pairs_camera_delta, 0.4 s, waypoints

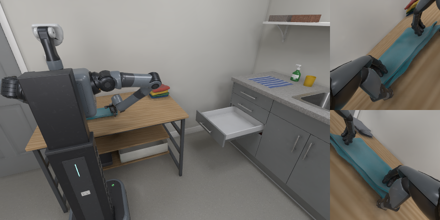R -436 28 1442, -6 80 60, -50 -54 67, 46, tips 16 15 124, 26 78 124, 6 78 125, -15 78 121. L -657 64 1382, 2 79 61, 2 61 -79, 46, tips 17 -16 123, 26 -78 125, 6 -78 124, -15 -78 121. Base. Camera 1515, -1 -88 -48

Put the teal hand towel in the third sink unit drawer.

R: position x=-1 y=+2 z=+4 rotation rx=-0.1 ry=+0.0 rz=+0.1 grip=-12 thumb thumb_x=+0 thumb_y=+6 thumb_z=+0 index index_x=+0 index_y=-5 index_z=+0 middle middle_x=+0 middle_y=-6 middle_z=+0 ring ring_x=+0 ring_y=-6 ring_z=+0 | L: position x=-1 y=+3 z=+4 rotation rx=-0.2 ry=-0.1 rz=+0.0 grip=-21 thumb thumb_x=+0 thumb_y=-5 thumb_z=+0 index index_x=+0 index_y=+6 index_z=+0 middle middle_x=+0 middle_y=+4 middle_z=+0 ring ring_x=+0 ring_y=+6 ring_z=+0 | base forward=+0 left=+0 turn_left=+0.0
